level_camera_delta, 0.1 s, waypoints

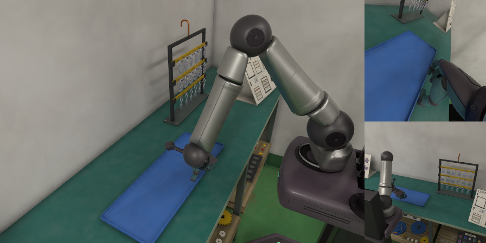R 51 676 705, -10 99 11, 44 -5 90, 28, tips 16 17 107, 16 76 108, 6 43 74, -10 41 66, -21 39 59. Base. Camera 1496, -1 54 84, 100 1 0

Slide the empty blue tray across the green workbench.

R502516460489508491499t500500500i500500500m500500499r500500500l500500500 B500500500
